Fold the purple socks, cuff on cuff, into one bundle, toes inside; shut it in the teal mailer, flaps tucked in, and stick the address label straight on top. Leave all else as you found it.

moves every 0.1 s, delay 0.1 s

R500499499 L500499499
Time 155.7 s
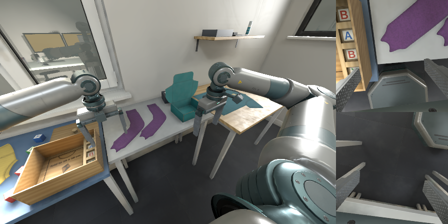C536 R546599349500600500416500446128e627552333 L433603338500600500584500554128e374548278 E467536

R500498499 L500498499
R500494499e499495501 L500494499e501496501
R500488499e499490501 L500489498e500491501
R499482498e499483501 L500483498e500484500
R499478498e499478501 L499478498e500479501
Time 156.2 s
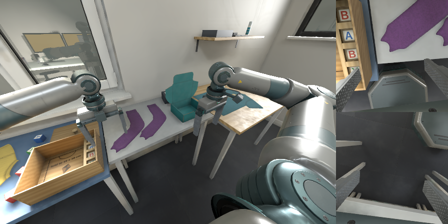C536 R546599349500600500416500446128e627553333 L433603338500600500584500554128e374548278 E467536

R499473498e499474501 L499473499e501475501
R500468499e499472501 L500468499e501471501
R500465499e498471502 L500466499e502470501
R500468499e498473502 L500468499e501472501
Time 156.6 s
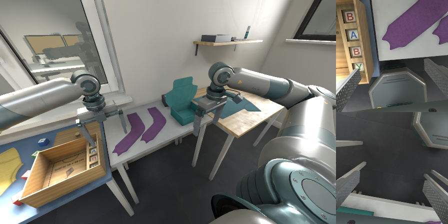C536 R546599349500600500416500446128e627553333 L433602338500600500584500554128e374548278 E467536

R500470499e499473501 L500470498e501473501
R500472498e499473501 L500472498e501474501
R500472498e499472501 L500472498e501474501
R500472498e499473501 L500472499e501474501
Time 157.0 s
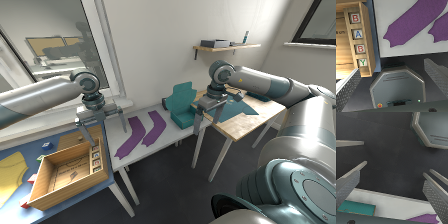C536 R546598349500600500416500446128e627552334 L433601338500600500584500554128e374547278 E467536

R500472498e499473501 L500472499e501474501
R500472499e499473501 L500472499e501473501
R500472499e499472501 L500472499e501473501
R499472499e499472501 L500472498e501473501
